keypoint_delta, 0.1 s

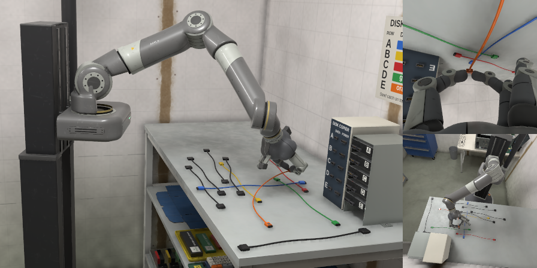R 320 532 1594, 44 76 49, -70 -6 71, 7, tips 0 -17 158, 30 107 171, 0 14 161, -30 99 175. Base. Camera 613, 1 26 97, 100 -5 0

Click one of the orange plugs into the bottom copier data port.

R513500471514499478529501473t500510494i500500500m500486492r500500500
